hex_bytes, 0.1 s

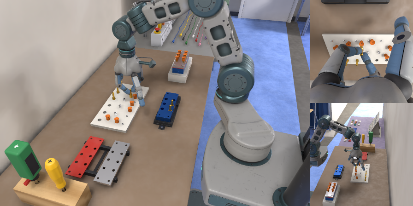R -104 559 783, 0 100 1, -87 0 -49, 3, tips 0 -11 157, 108 0 150, 0 11 157, -104 0 153. Base. Camera 654, 0 63 78, 100 1 0

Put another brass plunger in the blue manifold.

88C7037F7800800800FFF8008008007E2800811800800800800800800800800800
